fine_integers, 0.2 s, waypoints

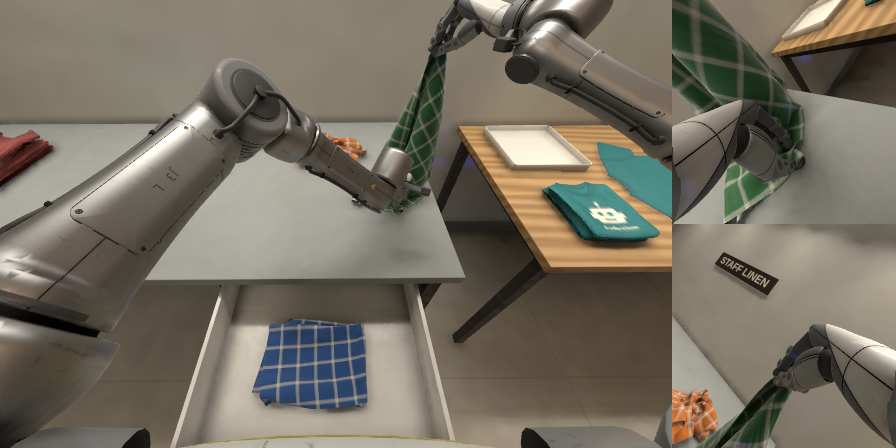R 796 -231 1199, 57 33 -75, 64 39 66, 0, tips 18 45 135, 25 56 136, 6 54 136, -11 51 131. L 693 -193 818, 2 -1 -100, -90 45 -2, 16, tips 16 -33 134, 25 -65 135, 6 -66 135, -11 -65 131. Base. Head 0 49. Camera 134 -3 1363, 66 0 -75, 0 -100 0
79594,-23055,119871,13002,23078,8624,0,1756,4537,13540,2463,5622,13562,639,5430,13621,-1134,5121,13142,69334,-19253,81841,-16491,26616,-205,1598,1574,-3345,13414,2510,-6511,13546,639,-6616,13485,-1110,-6522,13144,0,0,0,-14,8489

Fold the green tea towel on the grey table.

79613,-23057,119859,13008,23080,8620,0,1952,6411,12943,2269,4680,13185,592,4716,13267,-1135,5146,13141,69049,-19167,81429,-16524,26662,-135,821,1661,-3663,13411,2509,-6011,13546,639,-6216,13485,-1110,-6022,13144,-2,-4,-1,-2,8489
